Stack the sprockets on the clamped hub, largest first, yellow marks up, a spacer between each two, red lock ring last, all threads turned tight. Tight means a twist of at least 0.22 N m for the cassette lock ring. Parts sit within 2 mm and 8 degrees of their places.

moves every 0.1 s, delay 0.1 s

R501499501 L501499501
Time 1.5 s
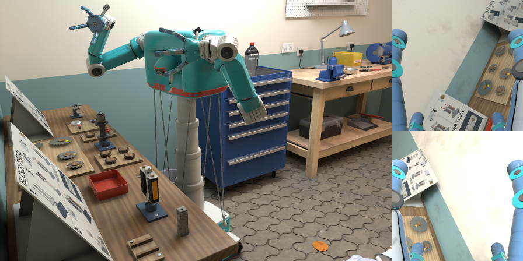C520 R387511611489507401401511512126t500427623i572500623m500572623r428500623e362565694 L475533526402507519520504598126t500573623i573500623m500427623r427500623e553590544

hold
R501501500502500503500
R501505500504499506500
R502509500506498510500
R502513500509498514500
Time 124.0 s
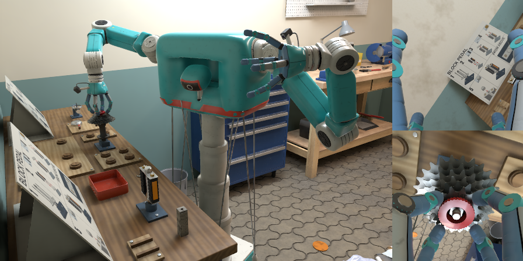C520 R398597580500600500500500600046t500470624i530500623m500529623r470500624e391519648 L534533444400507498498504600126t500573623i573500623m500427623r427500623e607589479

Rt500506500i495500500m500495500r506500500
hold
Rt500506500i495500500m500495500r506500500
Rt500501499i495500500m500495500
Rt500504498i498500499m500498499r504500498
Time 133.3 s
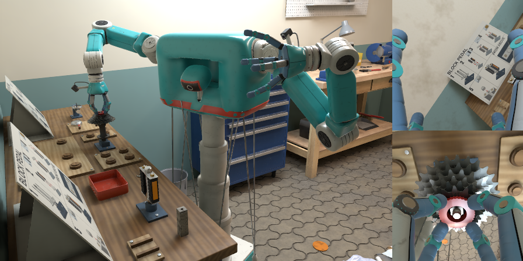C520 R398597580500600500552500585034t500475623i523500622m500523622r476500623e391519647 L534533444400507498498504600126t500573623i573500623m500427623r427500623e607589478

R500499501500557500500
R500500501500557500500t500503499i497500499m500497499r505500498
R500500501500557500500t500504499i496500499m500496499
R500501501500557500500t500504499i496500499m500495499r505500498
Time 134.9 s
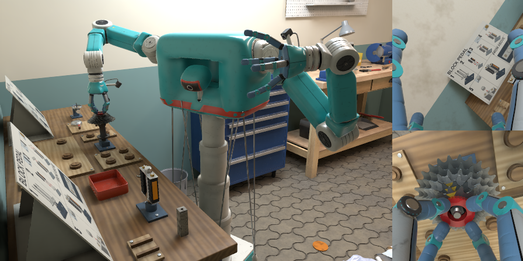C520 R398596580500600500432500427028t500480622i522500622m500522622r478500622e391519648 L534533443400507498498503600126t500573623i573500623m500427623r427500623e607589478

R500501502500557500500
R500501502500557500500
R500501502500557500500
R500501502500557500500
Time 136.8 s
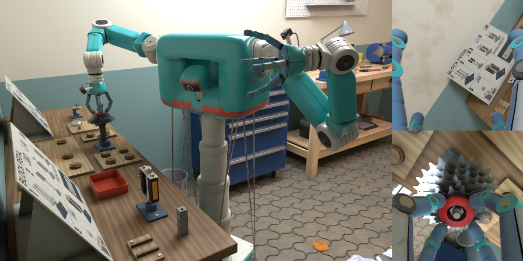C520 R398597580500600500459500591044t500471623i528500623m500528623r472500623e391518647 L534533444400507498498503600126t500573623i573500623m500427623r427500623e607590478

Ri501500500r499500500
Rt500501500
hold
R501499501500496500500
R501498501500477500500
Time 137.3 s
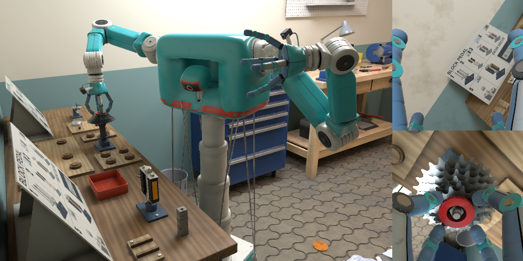C520 R398597580500600500457500590047t500470623i530500623m500530623r470500623e391518648 L534533444400507498498503600126t500573623i573500623m500427623r427500623e607590478

R500498500500456500500
R500499500500446500500
R500499500500444500500
R500499500500443501500
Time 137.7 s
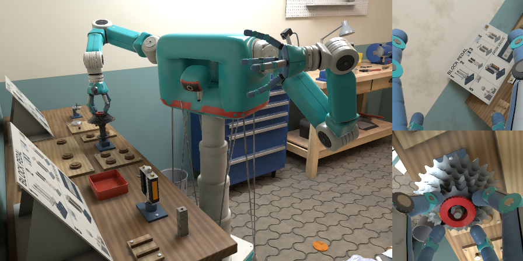C520 R398597580500600500408500540047t500470623i530500623m500530623r470500623e391518648 L534533444400507498498504600126t500573623i573500623m500427623r427500623e607590478

R500499500500443501500
R501499501501443500500
R500499501501443500500
R500499500500443500500
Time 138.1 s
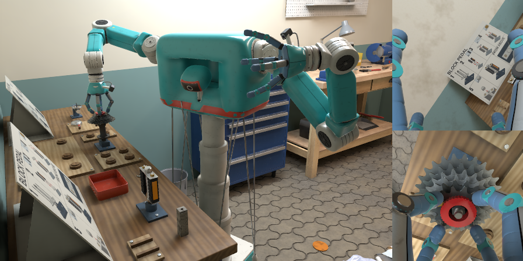C520 R398597580500600500409500458047t500470623i530500623m500530623r470500623e391519648 L534533444400507498498504600126t500573623i573500623m500427623r427500623e607590478

R500499500500443500500
R500499501501443500500
R500499500501444500500
R501499500500444500500
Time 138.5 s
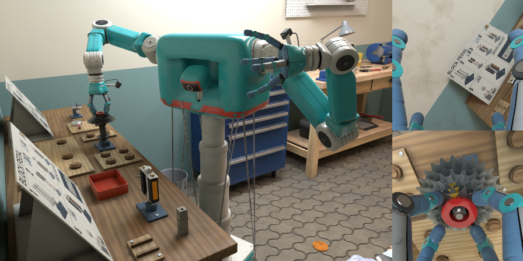C520 R398597580500600500470500405047t500470623i530500623m500530623r470500623e391519648 L534533444400507498498504600126t500573623i573500623m500427623r427500623e607590478

R501498500500443500500
R500498501500443500500
R500499500500443500500
R500499500500444500500
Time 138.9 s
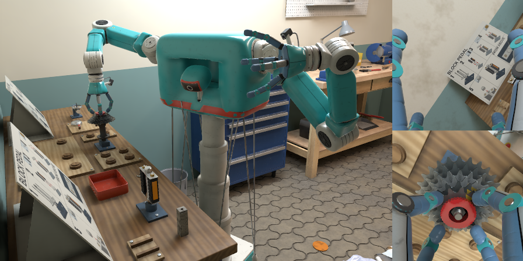C520 R398597580500600500550500414047t500470623i530500623m500530623r470500623e391519648 L534533444400507498498504600126t500573623i573500623m500427623r427500623e607590478

R500499500500443500500
R500499501500443501500
R501499501500443501500
R501499500501443500500
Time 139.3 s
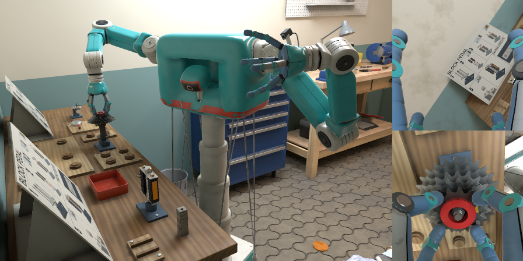C520 R398597580500600500598500480047t500470623i530500623m500530623r470500623e391519648 L534533444400507498498504600126t500573623i573500623m500427623r427500623e607590478

R500499500501443500500
R500499500500443500500
R500499501500443500500e500496499
R501499501500443500500
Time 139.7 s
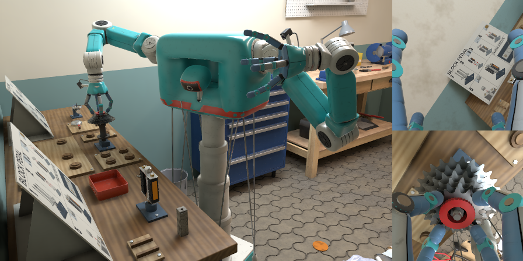C520 R398597580500600500580500559047t500470623i530500623m500530623r470500623e391519647 L534533444400507498498504600126t500573623i573500623m500427623r427500623e607589478

R500498500500444500500
R500499500500444500500
R500499500500447500500
R501499501500466500500
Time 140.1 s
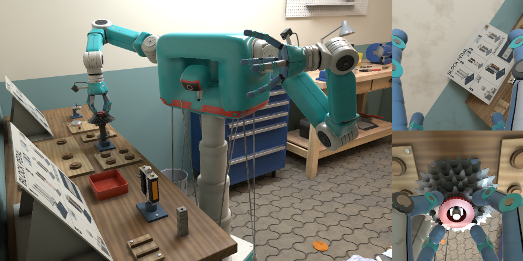C520 R398597580500600500512500599047t500470623i530500623m500530623r470500623e391518647 L534533444400507498498503600126t500573623i573500623m500427623r427500623e607589479

hold
R500499501500498500500
R500499500
hold
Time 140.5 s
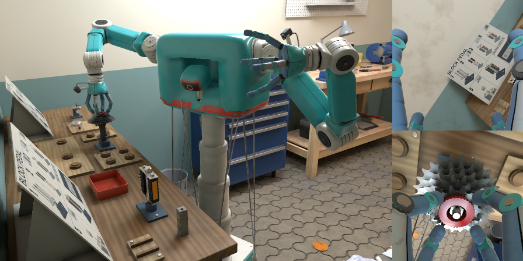C520 R398597580500600500501500600047t500470623i530500623m500530623r470500623e391518647 L534533444400507498498504600126t500573623i573500623m500427623r427500623e607589479

Rt500504500i496500500m500496500r504500500
Rt500505500i495500500m500491500r505500500
Rt500505500m500496500r505500500
Rt500505500i495500500m500495500r505500500
Rt500499500i495500500m500496500r505500500
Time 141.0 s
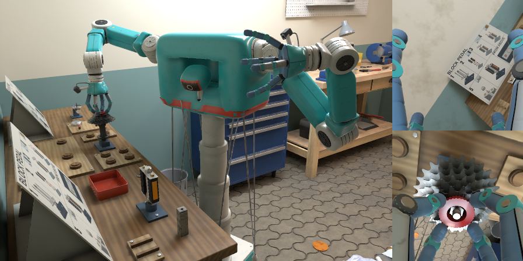C520 R398597580500600500501500600036t500475623i525500623m500525623r475500623e391518647 L534533443400507498498504600126t500573623i573500623m500427623r427500623e607589479

Rt500501500i499500500m500499500r502500500
Rt500505498i495500498m500494498r506500498
Rt500507498r507500497
R500499501500504500500i495500498
R500500501500523500500t500504498
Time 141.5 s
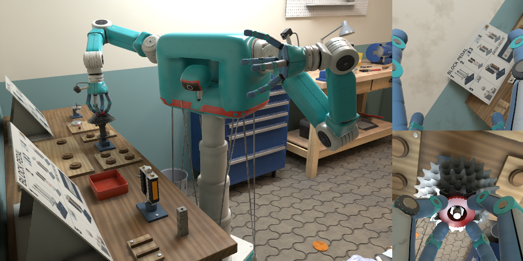C520 R398596580500600500503500600028t500479622i522500622m500521622r478500622e391518648 L534533443400507498498504600126t500573623i573500623m500427623r427500623e607589479

R500501501500544500500t500502499i495500498m500496498r505500498
R500501500500555500500i495500499
R500501500500558500500t500502500
R499500501500558500500m500496499
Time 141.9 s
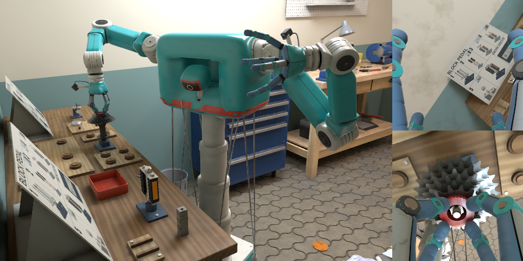C520 R398596580500600500569500573028t500479622i521500622m500521622r478500622e391519647 L534533444400507498498504600126t500573623i573500623m500427623r427500623e607589479

R499500501500557500500
R499501501500557500500
R499501501499557500500
R499501501500557500500
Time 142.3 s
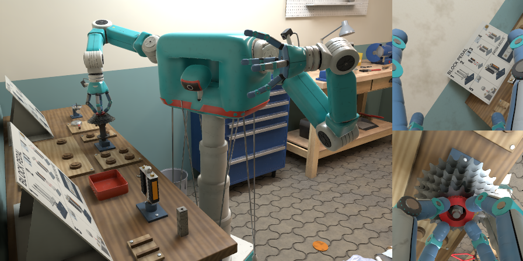C520 R398596580500600500600500498028t500480622i521500622m500521622r478500622e391518648 L534533443400507498498503600126t500573623i573500623m500427623r427500623e607589479

R499501501500557500500
R499501501500558500500
R499501501500557500500
R499501501500557500500
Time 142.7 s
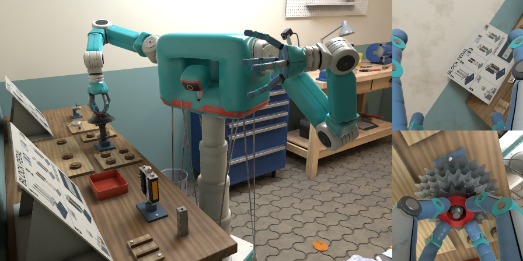C520 R398596580500600500566500425028t500480622i521500622m500521622r477500622e391519648 L534533443400507498498503600126t500573623i573500623m500427623r427500623e607589479

R499501502500558500500
R499501502500558500500
R499501502500558500500
R499501502500557500500
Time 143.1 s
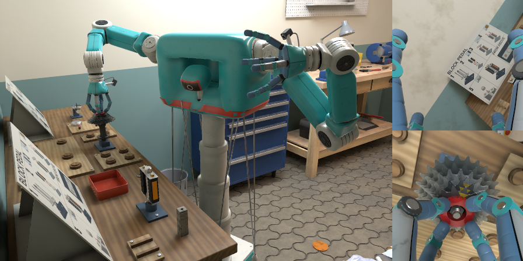C520 R398596579500600500488500401028t500480622i521500622m500521622r478500622e391519648 L534533443400507498498503600126t500573623i573500623m500427623r427500623e607589479

R499501502500557500500
R499500502500558500500
R499500502500557500500e500498499
R500501502500557500500
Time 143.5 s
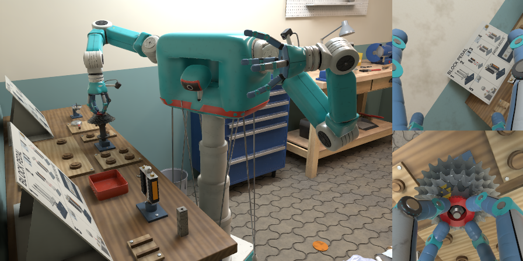C520 R398596579500600500418500442028t500480622i521500622m500521622r478500622e391519648 L534533443400507498498503600126t500573623i573500623m500427623r427500623e607589479

R500500502500557500500i496500498
R500500502500558500500
R500500502500558500500
R500500502500557500500
